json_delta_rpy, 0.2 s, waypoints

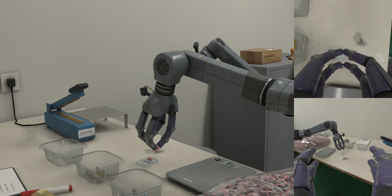R 578 -62 238, 28 95 -12, 96 -29 -2, 151, tips 22 -87 176, 22 87 176, -22 87 176, -22 -87 176. L 671 323 74, 25 -21 -94, -64 -77 0, 0, tips 22 8 175, 22 -8 175, -22 -11 176, -22 12 176. Camera 495 1529 469, 15 -97 -20, -99 -15 -3

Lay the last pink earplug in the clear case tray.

{"right": {"position": {"x": 0.3, "y": -0.2, "z": -0.2}}, "left": {"position": {"x": 14.1, "y": -13.7, "z": -30.0}, "rotation": {"roll": 9.6, "pitch": 11.5, "yaw": 0.9}, "thumb": {"thumb_x": 0.0, "thumb_y": -1.9, "thumb_z": -0.4}, "index": {"index_x": 0.0, "index_y": 3.5, "index_z": -1.5}, "middle": {"middle_x": 0.0, "middle_y": 4.9, "middle_z": -2.0}, "ring": {"ring_x": 0.0, "ring_y": -5.1, "ring_z": -2.1}}}
